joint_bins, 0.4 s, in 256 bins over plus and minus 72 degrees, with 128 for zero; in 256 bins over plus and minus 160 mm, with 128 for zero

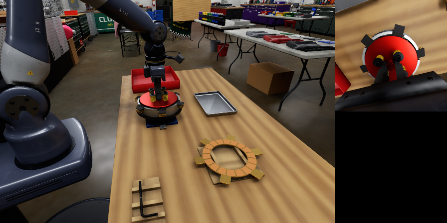R joints -5 27 98 0 55 23, 457 39 920, 0 0 -100, -30 -95 0, 23. Torso joints 467. Base. Camera 199 -564 1228, 38 77 -51, 89 -46 -4

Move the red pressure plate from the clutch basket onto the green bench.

128 128 128 128 129 128 0 128 128 128 128
